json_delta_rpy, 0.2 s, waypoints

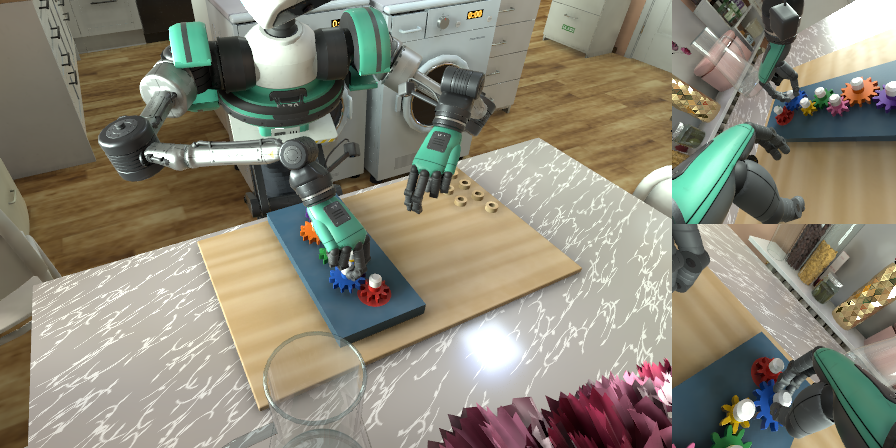R 618 9 855, 2 1 -100, 90 43 3, 11, tips 16 32 124, 23 57 125, 5 60 125, -10 43 56, -22 42 51. L 520 187 905, 0 0 -100, -71 70 0, 56, tips 15 -11 124, 24 -82 125, 6 -82 125, -10 -40 66, -22 -39 60. Base. Camera 1172 -166 1447, -74 20 -65, 27 96 0

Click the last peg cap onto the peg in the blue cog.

{"right": {"position": {"x": 0.0, "y": 0.0, "z": -4.0}, "rotation": {"roll": -0.1, "pitch": 0.1, "yaw": 0.0}, "grip": 0.00, "thumb": {"thumb_x": 0.0, "thumb_y": 10.0, "thumb_z": -2.0}, "index": {"index_x": 0.0, "index_y": -4.0, "index_z": -1.0}, "middle": {"middle_x": 0.0, "middle_y": -6.0, "middle_z": -2.0}, "ring": {"ring_x": -0.1, "ring_y": 0.3, "ring_z": -0.1}, "little": {"little_x": 0.4, "little_y": 0.0, "little_z": -0.1}}, "left": {"position": {"x": -0.2, "y": -0.3, "z": -0.1}, "thumb": {"thumb_x": 0.1, "thumb_y": 0.0, "thumb_z": 0.0}, "index": {"index_x": 0.0, "index_y": -0.2, "index_z": 0.0}, "middle": {"middle_x": 0.0, "middle_y": -0.1, "middle_z": 0.0}, "ring": {"ring_x": 0.0, "ring_y": 0.1, "ring_z": 0.0}, "little": {"little_x": 0.2, "little_y": 0.0, "little_z": 0.0}}, "base": {"forward": 0.2, "left": 0.8, "turn_left": 0.0}}
